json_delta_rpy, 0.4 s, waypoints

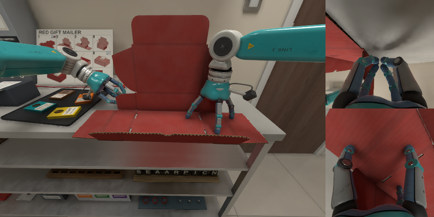R 513 -159 812, -1 0 -100, 1 100 0, 126, tips 0 -73 123, 73 0 124, 0 73 123, -74 0 123. L 603 158 835, -1 -76 -64, 71 45 -54, 11, tips 0 12 123, 12 0 123, 0 -12 123, -11 0 122. Base. Head 0 32. Camera 165 0 1056, 85 0 -52, 0 -100 0

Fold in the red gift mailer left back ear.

{"right": {"position": {"x": -0.7, "y": -0.6, "z": -13.2}, "rotation": {"roll": 0.0, "pitch": -0.3, "yaw": 0.7}, "grip": 0.93, "thumb": {"thumb_x": 0.0, "thumb_y": 8.9, "thumb_z": 2.8}, "index": {"index_x": -8.1, "index_y": 0.0, "index_z": 3.2}, "middle": {"middle_x": 0.0, "middle_y": -7.8, "middle_z": 3.3}, "ring": {"ring_x": 2.1, "ring_y": 0.0, "ring_z": 1.2}}, "left": {"position": {"x": 0.0, "y": -14.0, "z": -2.0}, "rotation": {"roll": 0.1, "pitch": 0.1, "yaw": 0.2}, "grip": 0.09, "thumb": {"thumb_x": 0.0, "thumb_y": 0.7, "thumb_z": 0.5}, "index": {"index_x": 0.6, "index_y": 0.0, "index_z": 0.1}, "middle": {"middle_x": 0.0, "middle_y": -0.3, "middle_z": -0.1}, "ring": {"ring_x": -1.9, "ring_y": 0.0, "ring_z": 0.9}}, "base": {"forward": 0.3, "left": 0.0, "turn_left": 0.0}}
